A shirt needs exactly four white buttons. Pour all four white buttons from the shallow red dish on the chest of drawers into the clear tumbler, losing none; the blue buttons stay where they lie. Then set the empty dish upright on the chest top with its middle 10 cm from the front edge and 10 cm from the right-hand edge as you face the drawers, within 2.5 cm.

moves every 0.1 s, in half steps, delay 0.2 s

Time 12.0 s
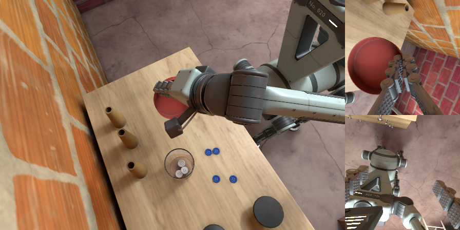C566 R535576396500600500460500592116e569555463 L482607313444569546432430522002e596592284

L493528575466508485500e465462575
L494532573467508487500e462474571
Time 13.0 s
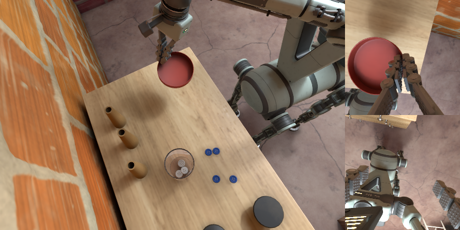C566 R535576396500600500460500592116e569555463 L479627352471596496425480563002e576580325

L500578544482504495500e471532536
L500570529493502498500e478528511
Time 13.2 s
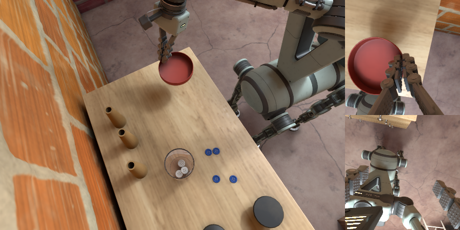C566 R535576396500600500460500592116e569555463 L479634358475595484426492567002e572582334

L499558519e486518502
L500542508500500500500e491514496
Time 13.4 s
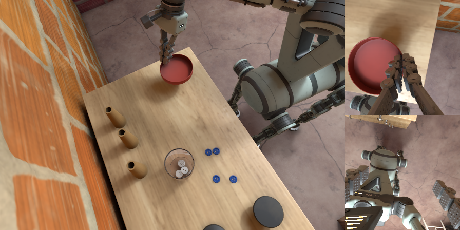C566 R535576396500600500460500592116e569555463 L479641361476595478427498569002e569586338

L501534504e493512496
L501522502e497506497
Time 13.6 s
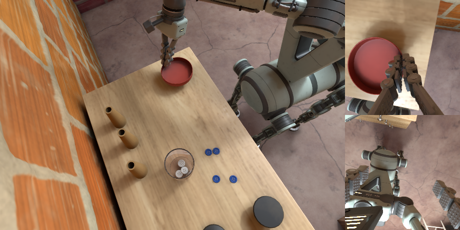C566 R535576396500600500460500592116e569555463 L478650365477594476428500569002e567588339

L500512500500500500510
L500504500500500500507
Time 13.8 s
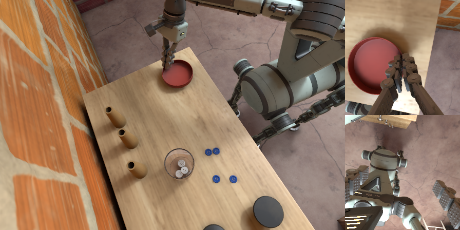C566 R535576396500600500460500592116e569555463 L478654365477594476428500569002e566589338

hold
hold
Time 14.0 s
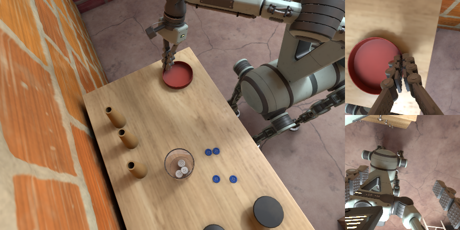C566 R535576396500600500460500592116e569555463 L479655365477594476428500569002e566590338

hold
hold
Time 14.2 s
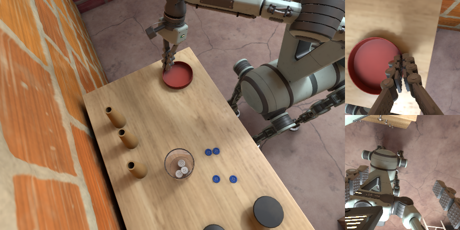C566 R535576396500600500460500592116e569555463 L479655365477594475428500569002e566590338

hold
hold
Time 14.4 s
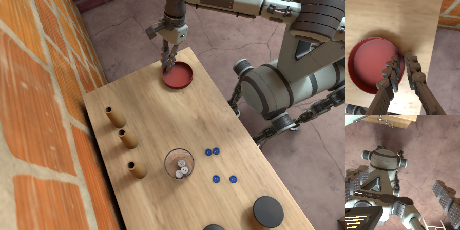C566 R535576396500600500460500592116e569555463 L479655365477594476428500569013e566590338

L500488500
L500472500500500500540
L504450499500500500540
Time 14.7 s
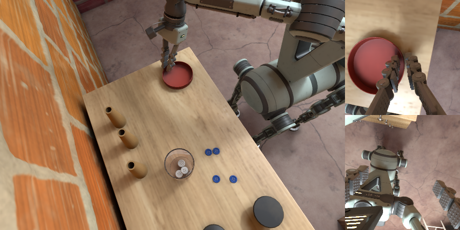C566 R535576396500600500460500592116e569555463 L479655365477594476428500569013e566590338

L508432498500500500540
L518422491500500500540
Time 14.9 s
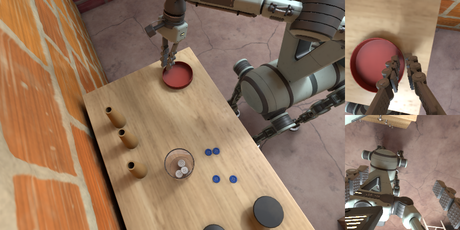C566 R535576396500600500460500592116e569555463 L478653365477594476428500569013e567589338

L529424485500500500540
L541434478500500500540
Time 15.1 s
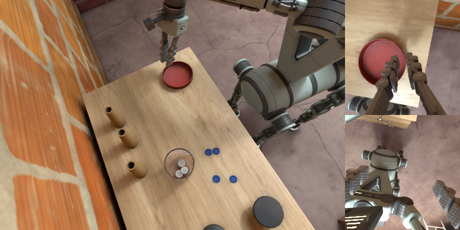C566 R535576396500600500460500592116e569555463 L479645365477594476428500569018e568587339

L549448475500500500537e543454469
L544466479e538464472
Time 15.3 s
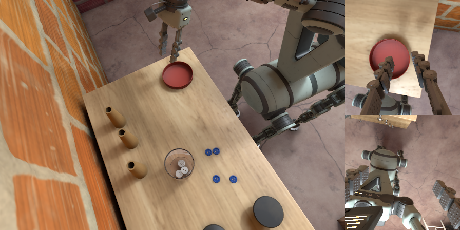C566 R535576396500600500460500592116e569555463 L482636363476594476428500569043e571583337

L531482485e524478481
hold
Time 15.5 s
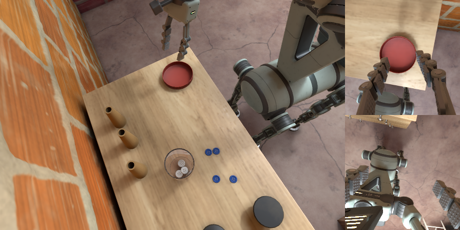C566 R535576396500600500460500592116e569555463 L488630361476594476428499569057e576578333

L503500497
hold
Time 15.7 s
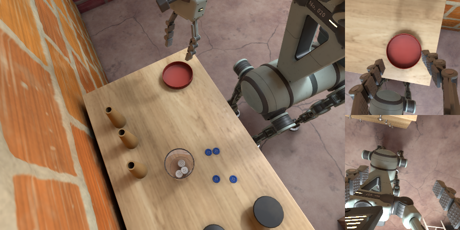C566 R535576396500600500460500592116e569555463 L492628359476594476428499569079e580575331

hold
hold
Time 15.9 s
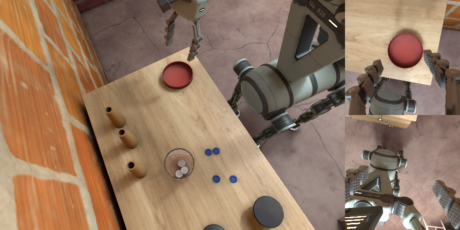C566 R535576396500600500460500592116e569555463 L492628359476594476428500569080e580575330

hold
hold
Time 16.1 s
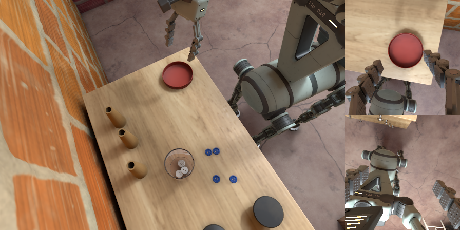C566 R535576396500600500460500592116e569555463 L492628359476594476428500569080e580575330

hold
hold
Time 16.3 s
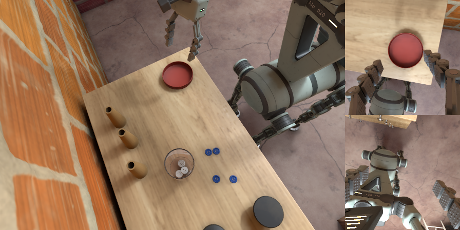C566 R535576396500600500460500592116e569555463 L492628359476594476428500569080e580575330

hold
hold
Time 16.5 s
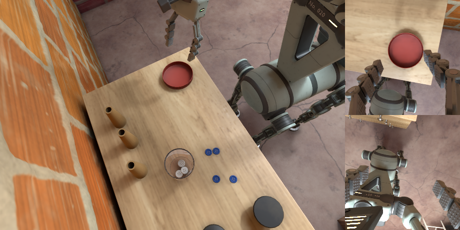C566 R535576396500600500460500592116e569555463 L492628359476594476428500569080e580575330

hold
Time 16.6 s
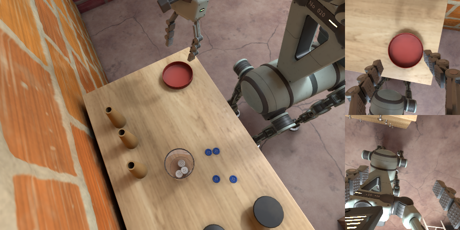C566 R535576396500600500460500592116e569555463 L492628359476594476428500569080e580575330

hold
hold
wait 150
done
